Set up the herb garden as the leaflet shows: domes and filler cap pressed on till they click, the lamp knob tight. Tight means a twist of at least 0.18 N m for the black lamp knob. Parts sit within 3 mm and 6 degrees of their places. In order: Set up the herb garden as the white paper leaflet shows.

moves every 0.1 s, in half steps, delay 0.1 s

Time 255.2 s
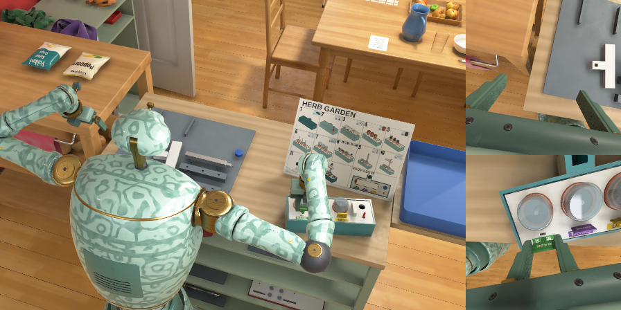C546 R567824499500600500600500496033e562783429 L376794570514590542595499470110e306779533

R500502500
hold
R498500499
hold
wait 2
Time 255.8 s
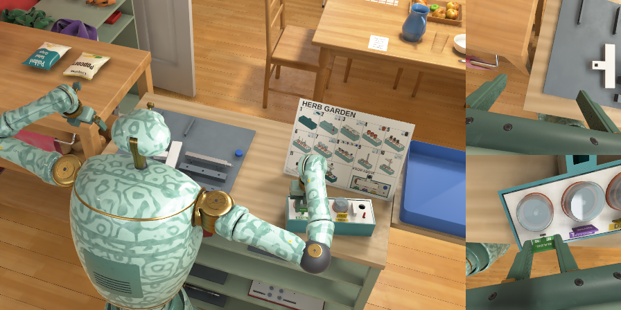C546 R567825499500600500600500496033e562784428 L376794570514590542595499470110e306779533

R499500502485500500500
R498502504471500500500
R498506504476500500500
R499506502
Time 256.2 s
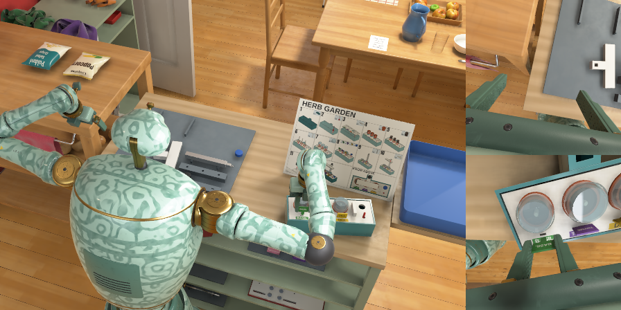C546 R567825499500599487600500496033e565782434 L376794570514590542595499470110e306779533

R501506498
R500506500
R499504502
R499502502
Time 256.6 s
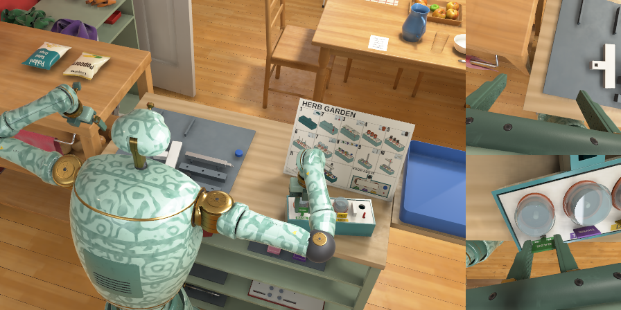C546 R567826499500599485600499496033e566782436 L376794570514590542595499470110e306779533

R499502502
R500502504502500501500
R501502503506500501500
R501504498513500500500
